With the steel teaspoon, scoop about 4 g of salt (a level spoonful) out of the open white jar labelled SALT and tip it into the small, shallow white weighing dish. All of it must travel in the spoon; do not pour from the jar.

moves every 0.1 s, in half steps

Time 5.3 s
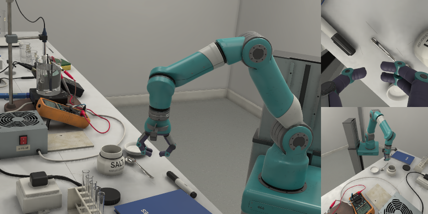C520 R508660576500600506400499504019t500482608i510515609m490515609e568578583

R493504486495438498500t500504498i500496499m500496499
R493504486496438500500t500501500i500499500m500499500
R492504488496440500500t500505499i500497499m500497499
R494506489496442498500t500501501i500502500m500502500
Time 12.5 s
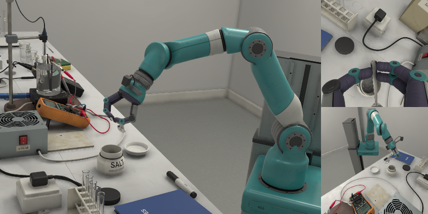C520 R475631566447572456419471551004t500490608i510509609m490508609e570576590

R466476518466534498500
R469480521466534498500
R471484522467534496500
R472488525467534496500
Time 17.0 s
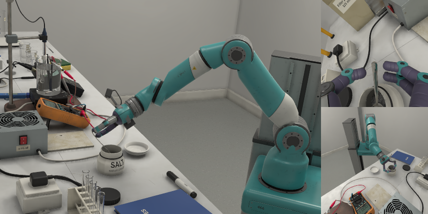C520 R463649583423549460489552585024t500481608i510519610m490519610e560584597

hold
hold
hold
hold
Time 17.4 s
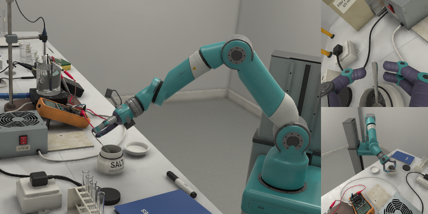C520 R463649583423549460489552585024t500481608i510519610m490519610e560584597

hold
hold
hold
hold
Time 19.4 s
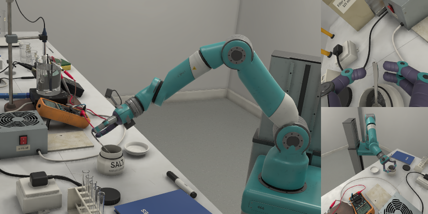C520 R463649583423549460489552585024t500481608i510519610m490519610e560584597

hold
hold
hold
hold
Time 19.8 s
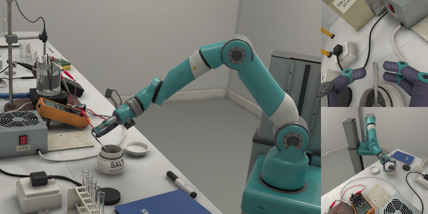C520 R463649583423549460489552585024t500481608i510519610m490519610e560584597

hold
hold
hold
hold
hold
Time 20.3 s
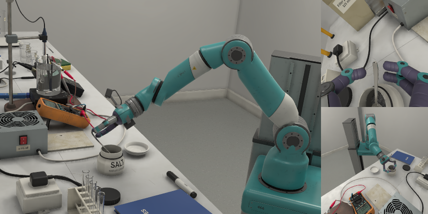C520 R463649583423549460489552585024t500481608i510519610m490519610e560584597

hold
hold
hold
hold
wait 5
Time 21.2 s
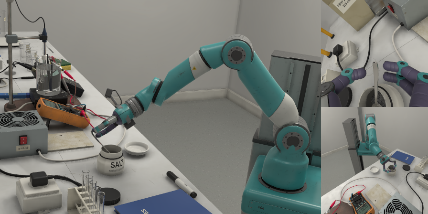C520 R463649583423549460489552585024t500481608i510519610m490519610e560584597

hold
R498504499492492503500
R497508497484482506500
R495512496475472511500
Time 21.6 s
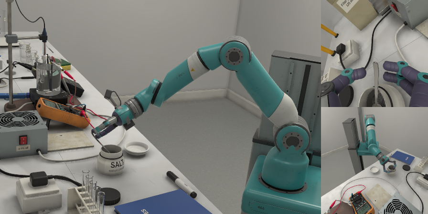C520 R463650582424546453483556581024t500481608i510519610m490519610e558586599

R496514494468464514500
R496512494462462516500
R498508495462460516500
R499504497462460516500
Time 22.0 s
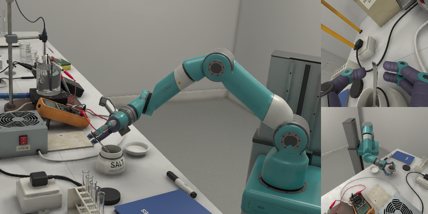C520 R462652580437524426458570558024t500481608i510519610m490519610e548599607

R500502500464462517500
R500500500469468515500
R500500500476476509500t500505500i500495499m500495499
R500498500487488505500t500506500
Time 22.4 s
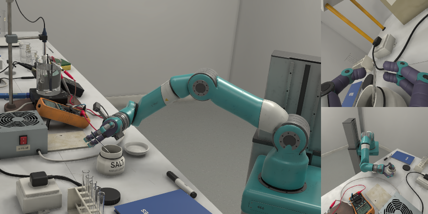C520 R462652580455501411441574531023t500481608i510518610m490518609e541616613

R500500500495496502500i500494500m500495500
Ri500495500m500495500
Rt500502500i500495500m500495500
Rt500502500i500495500m500495500
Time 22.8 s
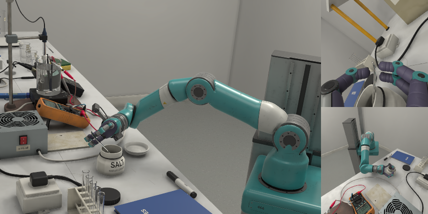C520 R462652580456499410440575528011t500487608i510512609m490512609e540618613

Rt500503500i500495500m500495500
Rt500503500i500495500m500495500
Rt500504500i500495500m500495500
Rt500504500i500495500m500495500
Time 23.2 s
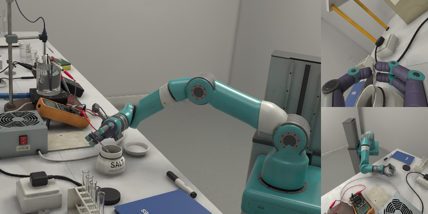C520 R462652580456499410440575528003t500490608i510507609m490507609e540618613

Rt500504500m500496500
Rt500502498i500498498m500498498
Rt500508493i500493495m500493495
Rt500514488i500488491m500488491
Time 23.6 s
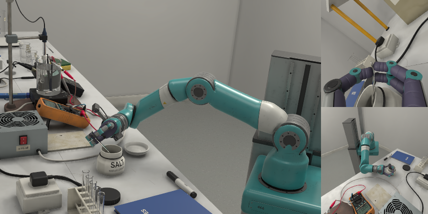C520 R462652580456499410440575528000t500492608i510504609m490504609e540618613

Rt500515487i500487490m500487491
Rt500515489i500487492m500487492
R500498500i500487492
R501490503503504503500
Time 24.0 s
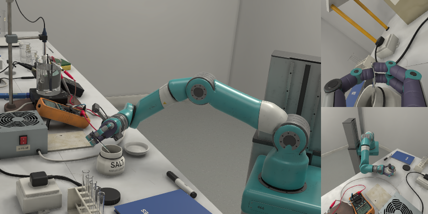C520 R462651580456499410440575528000t500494606i510503608m490503608e540618613

R502482505506506507500
R503476508510510511500
R503474508513512515500
R507472505515510520500
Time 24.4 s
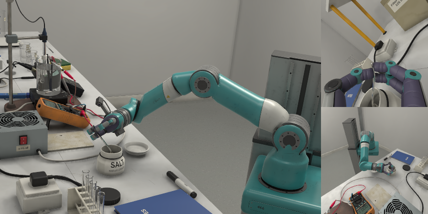C520 R463647582450501413437568537000t500494606i510503608m490503608e543611612

R507470503517508525500
R510468498519504530500
R509470495520502533500
R510476493521500531500
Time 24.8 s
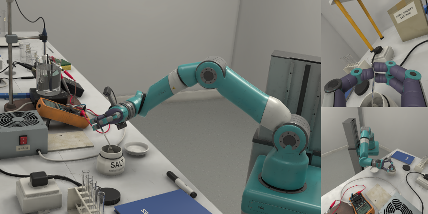C520 R465641582447501415426548547000t500494606i510503608m490503608e547604611

R507482494518500528500
R506492496510500517500
hold
R500500500t500514490i500486491m500487491
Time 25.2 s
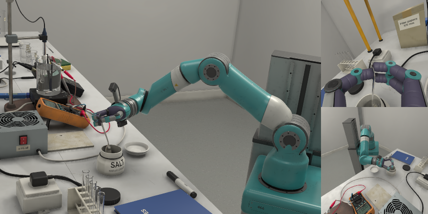C520 R466639581446501416421533551000t500494606i510503608m490503608e548601611

hold
R500502500
R498514499499500497500
R499526497498502495500
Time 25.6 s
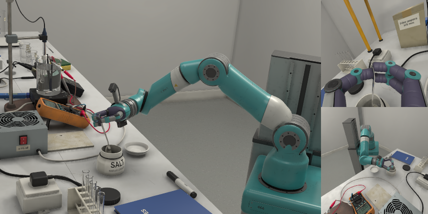C520 R465640581446501416421534551000t500493607i510503608m490503608e547602611

R497530497495502491500
R496528498494502489500
R493524501493502486500
R492520503492500483500
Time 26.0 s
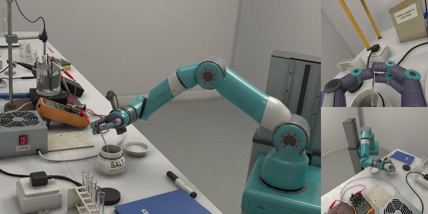C520 R465645580445502416425542550000t500493607i510503609m490503608e546605611

R492518503489500480500
R494514504489500480500
R497514503488502482500
R499512502488500482500
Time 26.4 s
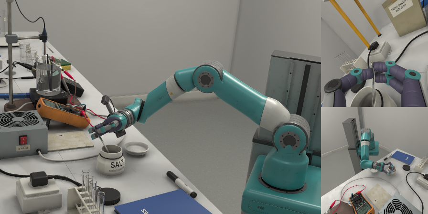C520 R463649581446503416431556547000t500493607i510503609m490503608e544608612

R500510500489500484500
R501510498493500486500
R503510497494500489500
R503508497494500489500i500486489
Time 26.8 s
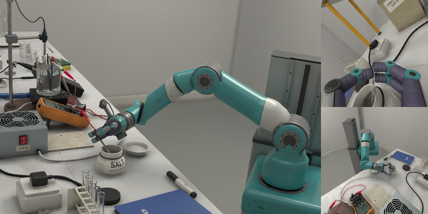C520 R464651581446504416438565543000t500493607i510503609m490503608e544609612

R503506499493500490500
R500506500493500490500
R497504501494500489500
R495500502492500488500
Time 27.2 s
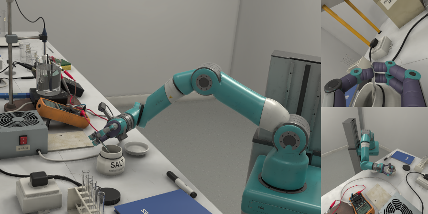C520 R464652581446504416443572540000t500493607i510503608m490503608e543610612

R494498504492500488500
R490500507491500485500
R490500507492500483500
R490502507490500483500
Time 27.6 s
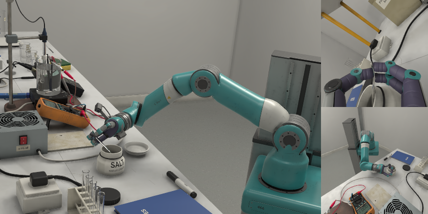C520 R462652582447504415451580535000t500493607i510503608m490503608e543611612

R491502505489500484500
R489502504491500485500
R489502504491500485500
R490502507489502484500
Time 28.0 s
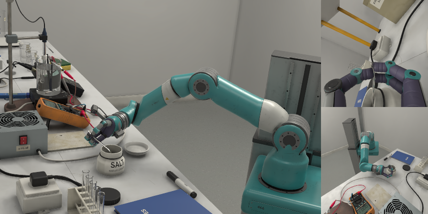C520 R460653583448505415460587529000t500493607i510503608m490503608e542614613

R488504508488502482500
R485504509489500480500
R485504509489500480500
R485502509488500482500
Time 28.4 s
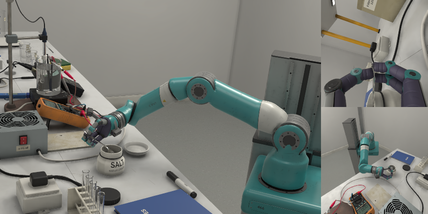C520 R457653585448505415473594522000t500493607i510503608m490503608e541618614

R488500508489500484500
R490498507489500484500
R491496505491502485500
R491492505491502485500
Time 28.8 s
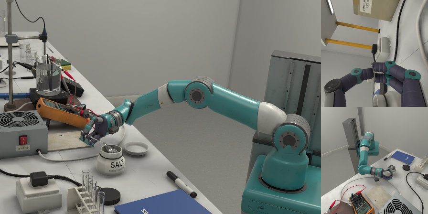C520 R455653586448505415484597515000t500493607i510503608m490503608e540622614

R490484507492500488500
R490480509492500488500
R492482508
R500486511499502497500
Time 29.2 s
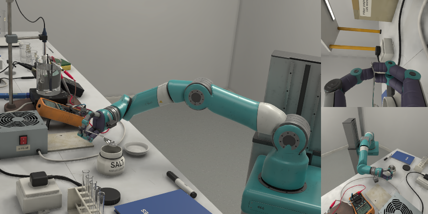C520 R453650588448505414492599510000t500493607i510503608m490503608e540623615

R510486526500504500500t500514491m500487490
R522486549501504503500
R535492579501506503500
R546500603501506503500
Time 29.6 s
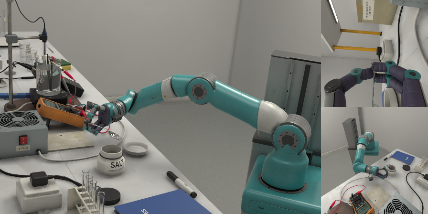C520 R457647597446505416491599511000t500493607i510503608m490503608e543619620

R552510615501506503500
R549518611502506501500
R541524590502506501500
R528524565502506501500
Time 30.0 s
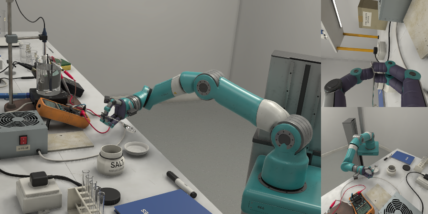C520 R467651620442505419490599513000t500493607i510503608m490503608e549620631

R517520536
R506514516500502500500
R503508503
hold
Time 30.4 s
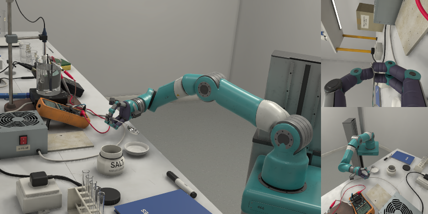C520 R469654625440505420490599513000t500493607i510503608m490503608e550623634

hold
hold
hold
hold
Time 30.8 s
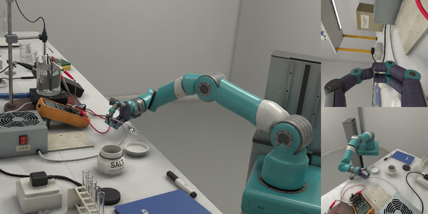C520 R469654625440505420490599513000t500493607i510503608m490503608e550622634

R501500498511500514500
R504500495521500527500
R508496492525500533500
R510492491525500533500
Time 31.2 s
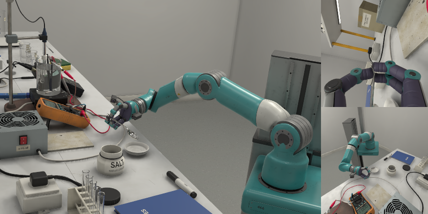C520 R470654624439505421476594524000t500493607i510503608m490503608e551620633

R512488492525500533500
R515486491525500533500
R516482488525500533500
R520480485525498533500
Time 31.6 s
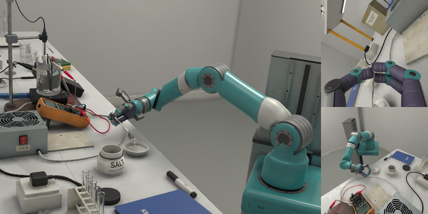C520 R473651622438504422455580540000t500493607i510503608m490503608e552614632

R523476482527498534500
R527474479526500535500
R530474476528500536500
R530474476528498536500
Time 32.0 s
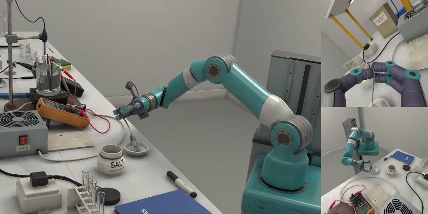C520 R478646618437503423438557553000t500493607i510503608m490503608e556604630

R530478476528498536500
R530480476526500535500
R530484476523500532500
R529488480521498527500
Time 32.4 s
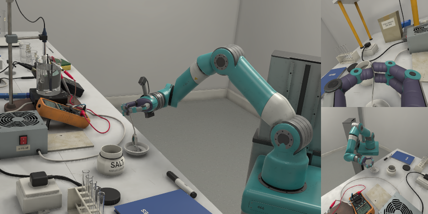C520 R484642613436502423427529562000t500493607i510503608m490503608e560597627

R522492484517498521500
R516494488514498517500
R510498491
R503500497503500503500
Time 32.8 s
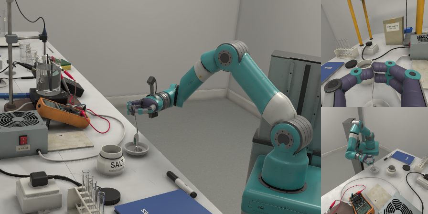C520 R488640610436502423424514563000t500493607i510503608m490503608e562594625

R500500500
hold
hold
R500486500
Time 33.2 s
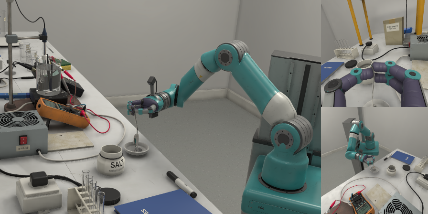C520 R488640610436502423424514563000t500493607i510503608m490503608e562593625

R501474498
R501470494505496502500
R503472488511492505500
R503470477519484506500
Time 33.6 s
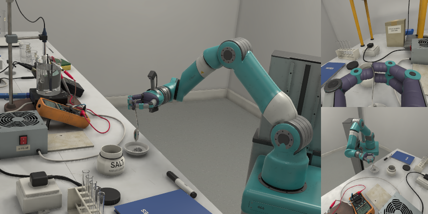C520 R489635609438504421422510562000t500493607i510503608m490503608e564590623

R505468465528478506500
R505474454537470505500
R506480446544466504500
R507490444547464503500
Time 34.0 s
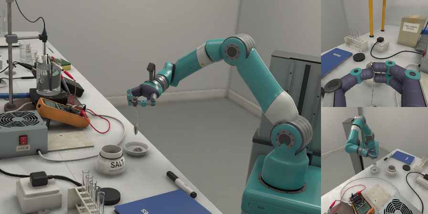C520 R490630600454522414411493546000t500493607i510503608m490503608e565586617

R509498440548462501500
R511508441548462499500
R512516444549464498500
R513522447551464498500
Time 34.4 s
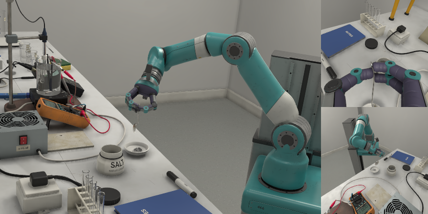C520 R493632588477552418403483516000t500493607i510503608m490503608e563584609

R514526449551464498500
R517532453549464498500
R518538455550466496500
R520544461550466496500
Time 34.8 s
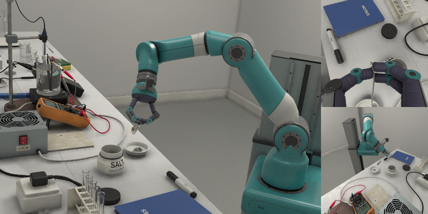C520 R496639579497579438403484484000t500493607i510503608m490503608e561583600

R520546465550466496500
R520550469550464496500
R520554474551464494500
R522560479549466493500
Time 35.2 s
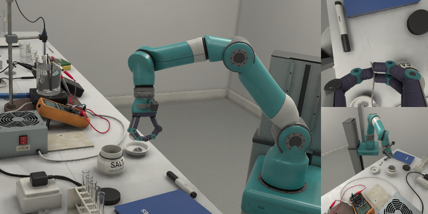C520 R501650573511595471410498457000t500493607i510503608m490503608e559584590

R522560486546466494500
R521560492543468493500
R517554496536474492500
R511544500525482493500
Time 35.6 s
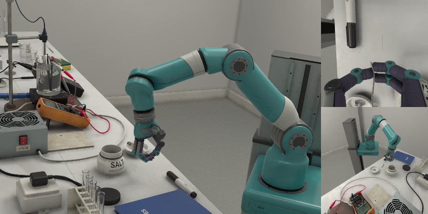C520 R505662571519598504422518440000t500493607i510503608m490503608e556587581

R508534501515488496500
R504530502508494497500
R502528501
R500526500
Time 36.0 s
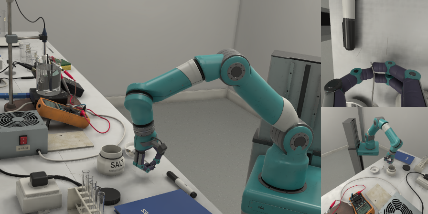C520 R506669572521597512426524438000t500493607i510503608m490503608e554590578

R500522500
R500516500
R500510500
R500506500
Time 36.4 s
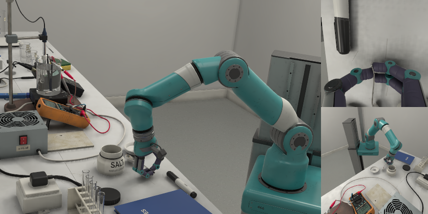C520 R506673572521597512426524438000t500493607i510503608m490503608e553591578

hold
hold
hold
Rt500507496i500492495m500493496
Rt500499500i500499500m500499500
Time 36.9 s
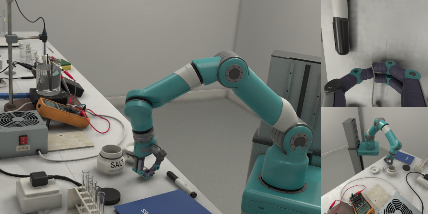C520 R506673572521597512426524438000t500493607i510503608m490503608e553591578

Rt500499500i500501500m500501500
Rt500498500i500503500m500503500
Rt500497499i500504499m500504499
Rt500492500i500510500m500510500
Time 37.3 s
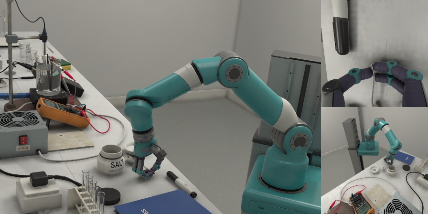C520 R506673572521597512426524438001t500490608i510506609m490506609e553591578

Rt500490500i500511500m500511500
Rt500494501
Rt500498500
hold
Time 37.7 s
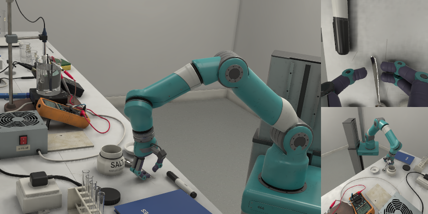C520 R506673572521597512426524438019t500482608i510516609m490516609e553591578

Rt500501500
hold
R500496500
R500488500
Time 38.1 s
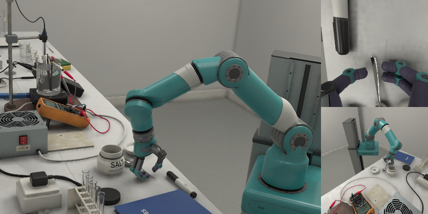C520 R506673572521597512426524438019t500483608i510516609m490517609e553591578

R500474500t500495500i500504500m500504500
R500460500
R500444500t500492500i500508500m500508500
R500428500t500487502i500515504m500515504
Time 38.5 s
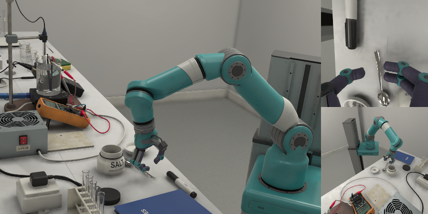C520 R506665572521597512426524438028t500478608i510520609m490520609e555589578

R500418500t500485507i500522513m500521513
R500416500t500477514i500526514m500526514
R500424500t500475512i500528510m500528510
R500438500t500473507i500520504m500520504
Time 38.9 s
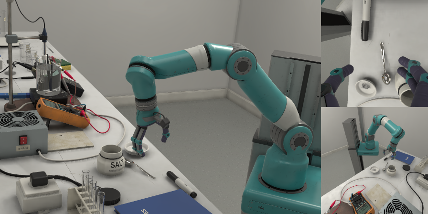C520 R506648572521597512425524438079t500455620i510549623m490548623e558586579

R500460500t500482502
R500482500t500489500i500507500m500507500
hold
Rt500499500
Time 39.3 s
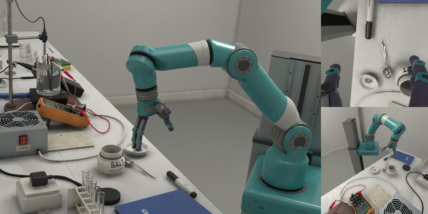C520 R506643572521597512426524438106t500436622i510563623m490562623e558586579

hold
hold
hold
hold
